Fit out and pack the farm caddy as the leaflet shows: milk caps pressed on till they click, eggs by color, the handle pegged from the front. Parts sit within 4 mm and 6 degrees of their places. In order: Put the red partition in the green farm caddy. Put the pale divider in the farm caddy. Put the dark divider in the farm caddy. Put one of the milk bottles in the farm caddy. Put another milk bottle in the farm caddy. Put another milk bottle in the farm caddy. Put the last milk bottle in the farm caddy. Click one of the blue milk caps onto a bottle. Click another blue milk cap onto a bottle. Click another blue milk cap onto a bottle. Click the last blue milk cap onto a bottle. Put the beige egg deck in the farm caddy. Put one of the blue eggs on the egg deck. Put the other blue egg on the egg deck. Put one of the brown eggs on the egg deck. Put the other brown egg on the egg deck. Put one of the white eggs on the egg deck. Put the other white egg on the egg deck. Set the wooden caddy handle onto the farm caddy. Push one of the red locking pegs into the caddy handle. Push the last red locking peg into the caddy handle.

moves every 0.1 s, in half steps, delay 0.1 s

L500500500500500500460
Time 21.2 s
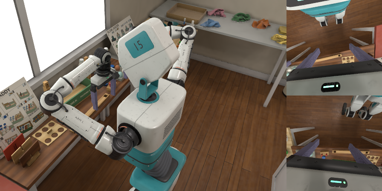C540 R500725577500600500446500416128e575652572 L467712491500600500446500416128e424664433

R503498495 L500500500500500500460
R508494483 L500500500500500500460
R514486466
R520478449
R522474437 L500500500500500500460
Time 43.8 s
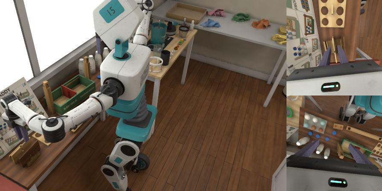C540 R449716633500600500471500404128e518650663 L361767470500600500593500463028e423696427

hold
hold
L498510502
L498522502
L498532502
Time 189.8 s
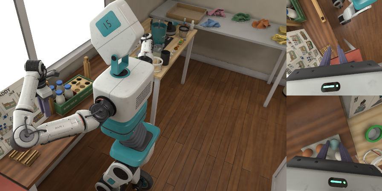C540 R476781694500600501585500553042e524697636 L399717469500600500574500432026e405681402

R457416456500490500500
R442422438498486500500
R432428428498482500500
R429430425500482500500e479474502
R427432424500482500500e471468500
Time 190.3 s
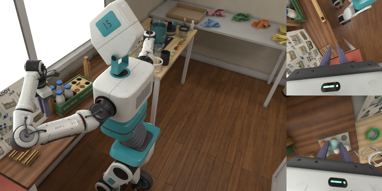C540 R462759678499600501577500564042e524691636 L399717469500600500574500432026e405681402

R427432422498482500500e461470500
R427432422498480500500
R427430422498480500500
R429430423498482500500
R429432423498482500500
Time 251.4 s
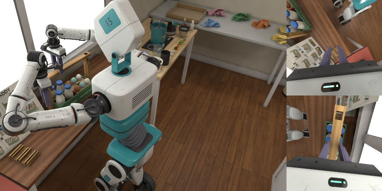C540 R386727574500600500416500554035e459673587 L395716487500600500561500421026e390681419

R497500497500500490500
hold
hold
R500500500502500500500
R500500500
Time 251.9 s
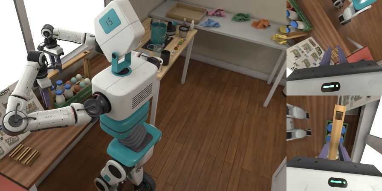C540 R385727574506600500416506554035e454676576 L395716487500600500561500421026e390681419

hold
R502496500
hold
hold
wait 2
R500498500
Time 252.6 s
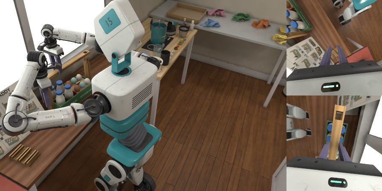C540 R385727574506600500416505554035e455675576 L395716487500600500561500421026e390681419

hold
hold
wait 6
R502500502 B500500501
R503500505 L500500498 B500500504
R505500505500502500500 L501500494500498500500 B500500507
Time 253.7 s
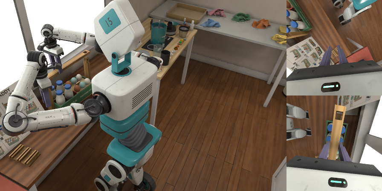C540 R385727574506600500415505553035e454675576 L395716486500600500562500421026e391681418

R507498508 L502500490 B500500510
R508498512500502500500 L502500490500498500500 B500500514
R509498514500504498500 L500500490500496500500 B500500517
R513500517500506498500 L501500488 B500500519
R516500522502506500500 L502500490500498500500 B500500520
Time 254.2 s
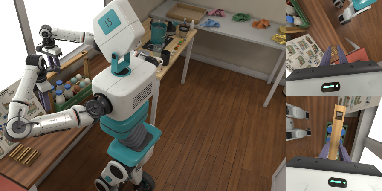C540 R383727570507600500414506551035e452675579 L397717478500600500568500427026e397682410

R518498529500506500500 B500500521
R520498531500506500500 L502498498 B500500521
R520500529500508500500 L500500498 B500500520
R520498529500508498500 B500500518
R518498529500506498500 L500500502 B500500517
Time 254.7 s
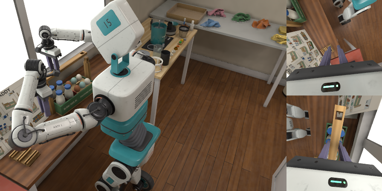C540 R383727569506600500414505551035e450673587 L399716469500600500574500432026e404682402

R516500528500506500500 L499500506 B500500514
R515500526500506500500 L498500508500502500500 B500500511
R514498521500506498500 L498500508 B500500508
R513498517500504498500 L496500509500502500500
R509500514500504500500 L496500509500502500500
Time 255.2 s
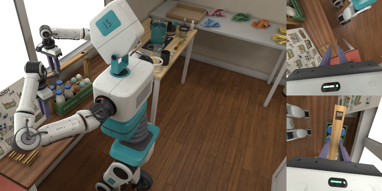C540 R384727571507600500415506552035e450673593 L400716467500600500575500434026e407681400

R508500512 L498500510500504500500
R505498507 L499500506
hold
L500500500
R502500500
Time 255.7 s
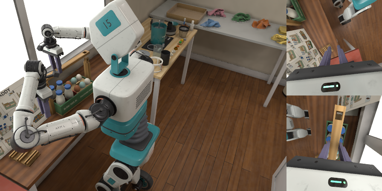C540 R385727573506600500415506553035e451673595 L399716468500600500574500433026e406681401

hold
L500500500
hold
hold
R500500502501500494500
R500502502502502490500
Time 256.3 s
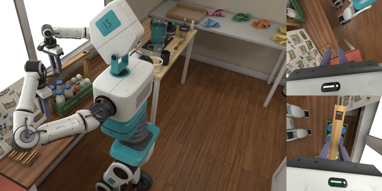C540 R385727574508600500415507553035e451673594 L399716469500600500574500433026e406681401

R498508500
R500510500502500498500
R504508501500498500500
R508506502
R504508501498500502500
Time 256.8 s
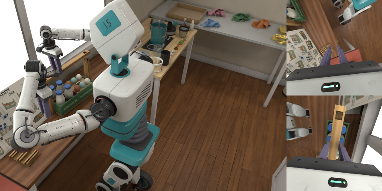C540 R386729574510599500416509553035e450674593 L399716469500600500574500433026e406681401

R500510500495500503500
R498508500496498501500
R500504502496500501500
R502502498498504502500
R505500497500506502500
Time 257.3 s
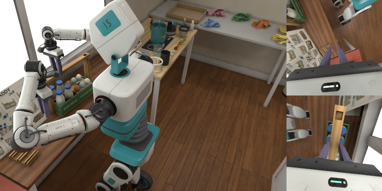C540 R385731574508600496416509553035e451675596 L399717469500600500574500433026e406681401

R502504498501502504500
R500506500503502507500
R500508502504500509500
R500506500504500509500
R500502500503500507500
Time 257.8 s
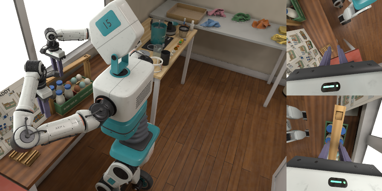C540 R386733574501600498416502554035e455675601 L399716469500600500574500433026e406681401

hold
hold
R500510500
R500520500
R502524500
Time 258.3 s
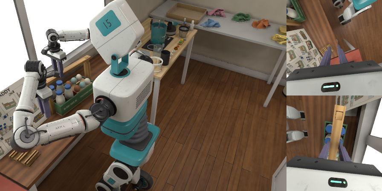C540 R386735574500600499416500554035e455676602 L399716469500600500574500433026e406681401

R502524500
R500520500
R500514500
R500508500
hold
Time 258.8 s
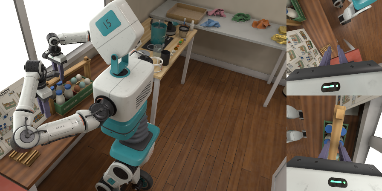C540 R386740574500600499416500554035e455678603 L399716469500600500574500433026e406681401

hold
R500500500
hold
hold
hold
R500500500500500500521
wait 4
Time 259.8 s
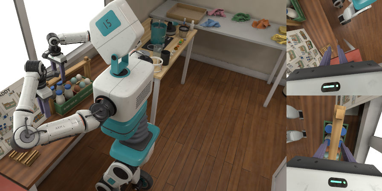C540 R386740574500600499416500554056e455678603 L399716469500600500574500433026e406681401

R500488500
R500472500
R500452498
R500436498
R500440500
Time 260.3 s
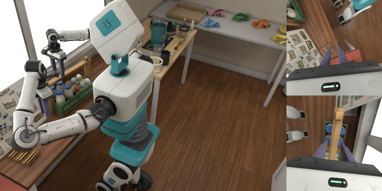C540 R386730573500600499416500554056e455674601 L399716469500600500574500433026e406681401

R500458500
R500478500
hold
hold
hold
B500500497
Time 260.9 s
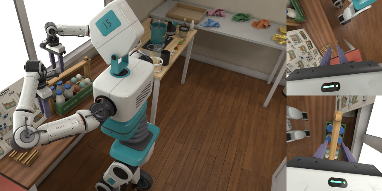C540 R386724573500600499416500554056e455671600 L399716469500600500574500433026e406681401

R500500500 B500500487
B500500471
R501500504 B500500455
L501500504 B500500443
R502500502 B500500437
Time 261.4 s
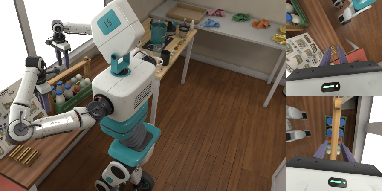C540 R397724588500600499423500564056e469671605 L396717482500600500565500424026e394681414

R502500500 B500500435
B500500439
B500500447
B500500460
B500500476
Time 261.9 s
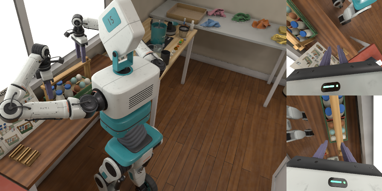C540 R418724609499600499439500579056e492671610 L395716505500600500547500412026e378681439

R498500498 L498500498
R497500497
L498500498
hold
hold
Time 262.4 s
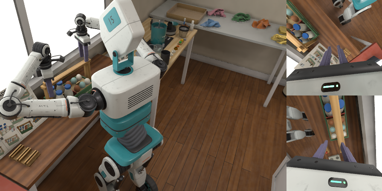C540 R419724609499600499440500580056e493671609 L395717506500600500546500411026e377681441

hold
hold
R513500507503510497478
R528504512506522493500
R548516523507536487500
R567532531508550481500
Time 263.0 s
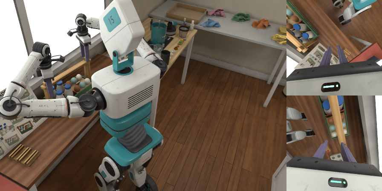C540 R423725611503600502450500586056e496671611 L395716506500600500546500411026e377681441

R577554533507558477500
R583574533506560473500
R583586531502560472500
R582590528500560473500
R582590528498560473500
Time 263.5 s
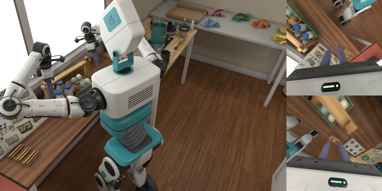C540 R445743620527596498504501600034e503680618 L395716506500600500546500411026e377681440

R578588526495560474500
R571586522493556478500
R561580520492548482500
R540562513494532489500
R523540507497518493500
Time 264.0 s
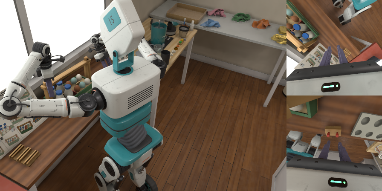C540 R465767627541588474553500585034e508694622 L395716506500600500546500411026e377681441

R510518502498508498500
R502506500
hold
hold
R494510501
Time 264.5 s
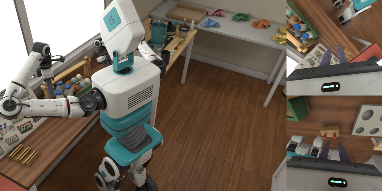C540 R467770627541587471558500582034e509695623 L395716506500600500546500411026e377681441

R489524502
R491536502500498498500
R493542503
R496534501
R498520500
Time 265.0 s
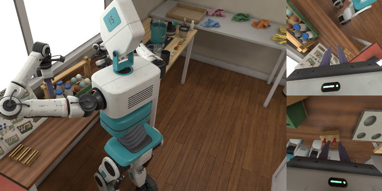C540 R465779627542586472557500582034e504701621 L395716506500600500546500411026e377681441

hold
R500502500
hold
hold
R500500500500500500466
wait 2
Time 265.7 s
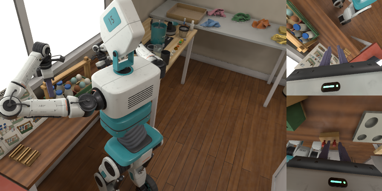C540 R465780627542586472557500582034e504701621 L395716506500600500546500411026e377681441

hold
hold
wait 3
R500484500
R500464500500500502500
R498440500503500505500e519458508
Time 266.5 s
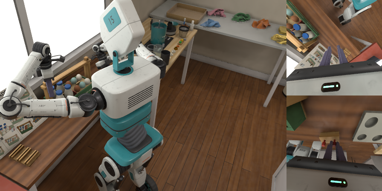C540 R464779627542586472557500582014e504700621 L395716506500600500546500411026e377681441

R494424499506500510500e530446511
R485422495514500520500e552440514
R476430488522500531500e570442516
R466438486529500543500
R460446485532500550500
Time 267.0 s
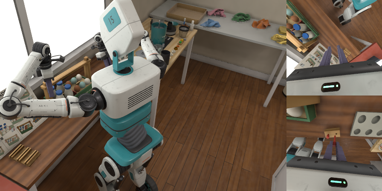C540 R461760626527595483556499583014e516686624 L395717506500600500546500411026e377681441

R456446484533498553500
R456444484535498555500
R457442482535498555500
R457440480535498553500
R459438481535498553500
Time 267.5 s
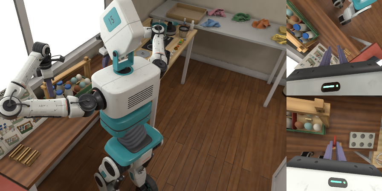C540 R448743622472594520556500583014e542678625 L395716506500600500546500411026e377681441

R459438481533498554500e540500495
R461444483533498553500e527506498
R465456484532498548500
R472486486524500538500
R482512490516500528500
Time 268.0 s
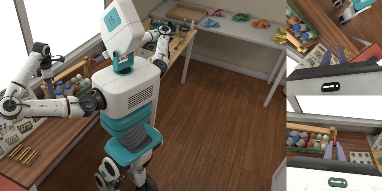C540 R438729616433560544555500584014e547681625 L395716506500600500546500411026e377681441

R489528493511498517500
R497530497
R500520500
R500508500500500500500
hold
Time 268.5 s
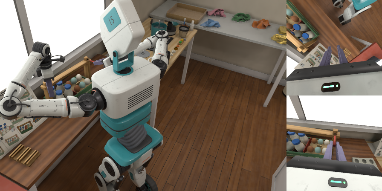C540 R436735615427550547554500584014e545688627 L395716506500600500546500411026e377681441

hold
R492502507
R483504511e489496502
R483506511e489498502
R486504509e490496500
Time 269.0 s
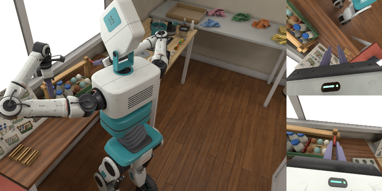C540 R434735617427550547554500584014e544687627 L395716506500600500546500411026e377681441

R488502508e490500500
R488500508e492498500
R486500509
R481500512
R476500515
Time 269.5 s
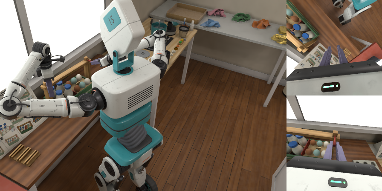C540 R430736619427550547554500584014e541687627 L395716506500600500546500411026e377681441

R476500517
R478500516
R483500513
R490500508
hold
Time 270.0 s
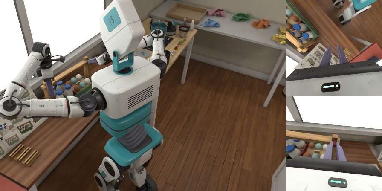C540 R425736623427550547554501584014e538687627 L395716506500600500546500411026e377681441

hold
hold
R500500500500500500516
hold
hold
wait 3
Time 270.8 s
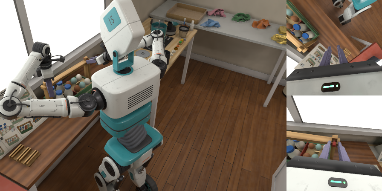C540 R424736623427550547554501584030e538687627 L395716506500600500546500411026e377681441

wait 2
R510492494
R521484488
R531476480
R536476477e524482495
R524484485
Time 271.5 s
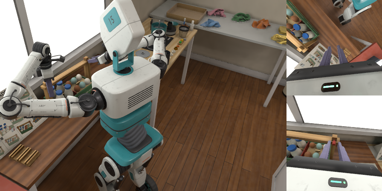C540 R429732620427550547554501584030e543685626 L395716506500600500546500411026e377681441

hold
hold
hold
R506510501495504493504
R514522503489508483500
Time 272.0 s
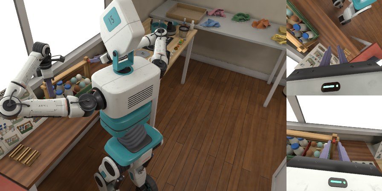C540 R432731618428551547555501584030e543684626 L395716506500600500546500411026e377681440

R524538503480512471500
R532552503470518461500
R538558502463522455500
R543562501458522452500e462482496
R546560498455522453500
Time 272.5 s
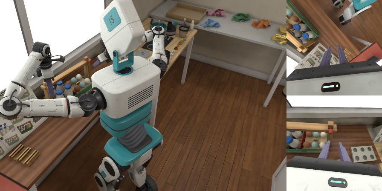C540 R439742619453578541566501575034e537680626 L395716506500600500546500411026e377681440

R544558495455522455500
R544558494452522457500
R543556491450522458500
R541552491447522462500
R539548490448522466500
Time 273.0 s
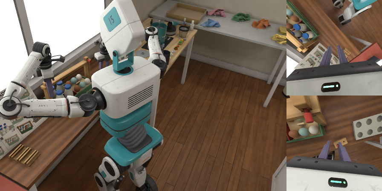C540 R451758618497600504580500560034e527683626 L395716506500600500546500411026e377681440

R537544492452522469500
R532540493455520474500
R522530495465514482500
R513520497478508489500
R507508497491504494500
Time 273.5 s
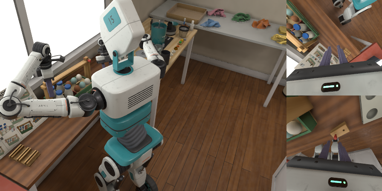C540 R460769616520589459590500544034e518696626 L395716506500600500546500411026e377681440

hold
hold
hold
R500512502
R499526504500498502500
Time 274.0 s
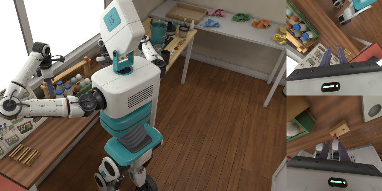C540 R460770616521587455591500542034e517698625 L395716506500600500546500411026e377681440

R500538502
R500544502502498500500
R500534502
R500520500
R500508500
